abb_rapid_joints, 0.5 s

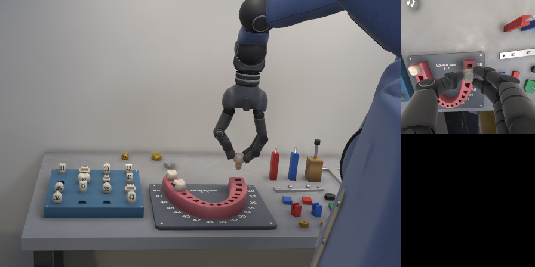R joints 16 126 -27 124 -63 23 -83, 425 -680 916, 2 0 -100, -94 -33 -2, 17, tips 0 -21 177, 15 19 178, -15 19 178. Torso joints 510. Base. Camera 95 777 1420, 27 -92 -30, -95 -31 7
MoveAbsJ [15.9,125.7,-26.9,123.5,-63.4,23.2,-83.3], vmax, fine, tool0;
g_MoveTo 17.4;
Set_thumb [0.0,-20.6,176.7];
Set_index [15.2,19.5,177.7];
Set_middle [-15.2,19.1,178.2];
Set_torso [509.7];
Set_base [0.0,0.0,0.0];

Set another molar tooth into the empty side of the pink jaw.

MoveAbsJ [16.0,124.5,-29.2,123.9,-62.5,20.7,-84.3], vmax, fine, tool0;
g_MoveTo 2.9;
Set_thumb [0.0,-13.0,174.3];
Set_index [15.2,15.5,176.8];
Set_middle [-15.2,12.3,176.1];
Set_base [-0.1,0.1,0.0];
